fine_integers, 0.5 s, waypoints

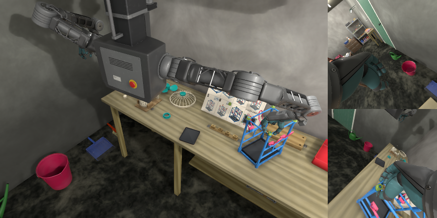R 187 -692 296, 0 0 -100, 3 100 0, 29, tips 15 25 124, 23 69 125, 6 69 125, -10 40 66. L 113 522 453, -1 1 -100, 95 -30 -1, 26, tips 15 -26 124, 24 -68 126, 6 -67 125, -10 -40 66. Base. Camera -733 -682 1078, 64 44 -63, 55 -84 -3
18735,-69199,29609,514,31392,-37,2942,1483,2478,12396,2333,6905,12547,622,6935,12493,-986,4047,6597,11287,52241,45329,-25227,-18531,-13,2644,1497,-2593,12438,2420,-6751,12563,633,-6722,12521,-1002,-4016,6569,0,0,0

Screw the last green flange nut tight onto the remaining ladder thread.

18879,-69045,29647,-15950,27117,11,2932,1506,2540,12400,2330,6901,12549,620,6940,12490,-988,4047,6607,11300,52257,45324,-25232,-18528,-17,2682,1511,-2514,12449,2427,-6836,12579,633,-6813,12548,-1004,-4063,6535,20,-7,3
